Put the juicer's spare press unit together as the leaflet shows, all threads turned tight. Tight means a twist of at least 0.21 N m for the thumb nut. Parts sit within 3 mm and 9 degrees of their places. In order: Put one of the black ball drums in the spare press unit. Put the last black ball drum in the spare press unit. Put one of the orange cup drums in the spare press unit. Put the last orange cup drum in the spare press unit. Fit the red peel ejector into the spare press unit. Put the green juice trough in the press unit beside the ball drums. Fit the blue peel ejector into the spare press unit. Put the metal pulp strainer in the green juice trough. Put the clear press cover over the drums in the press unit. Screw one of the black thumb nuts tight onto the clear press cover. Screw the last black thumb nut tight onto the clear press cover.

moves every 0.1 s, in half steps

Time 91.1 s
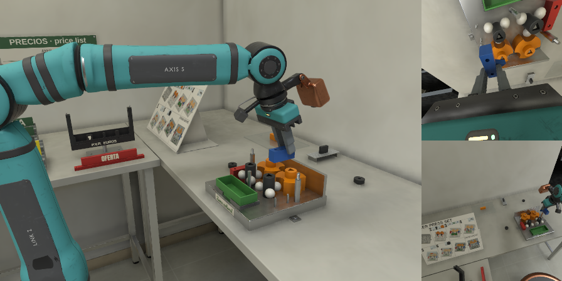C518 R545571438532593517455500589021

R496594447
R498598475
R497580492
R498558499
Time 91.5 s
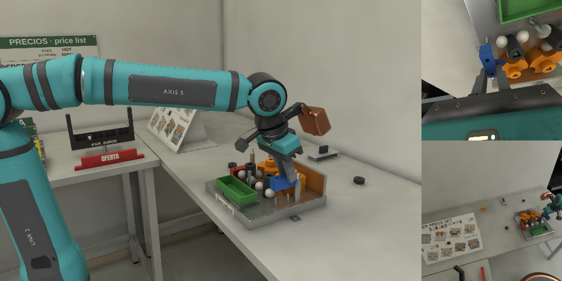C518 R545589431532594516455500589021

R498530499
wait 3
R497498501
hold
hold
R497498503
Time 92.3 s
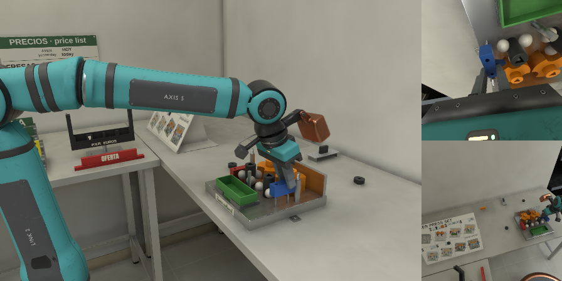C518 R545592431532594516455500589021

hold
hold
hold
R498498499
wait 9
R499500497
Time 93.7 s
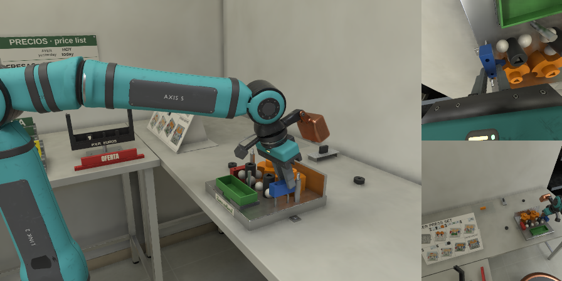C518 R545592432532594516455500589021

R499504497
R499510497
R498512499
R497512501
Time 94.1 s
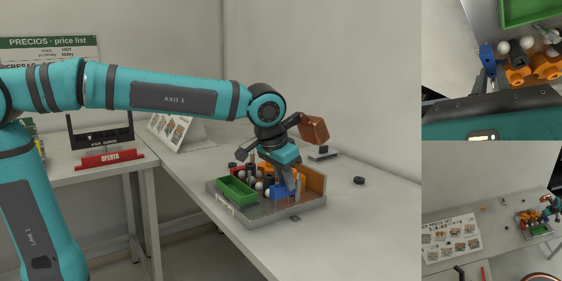C518 R545593431532594516455500589021

R499512502
R500512500
R500512500
R498512499
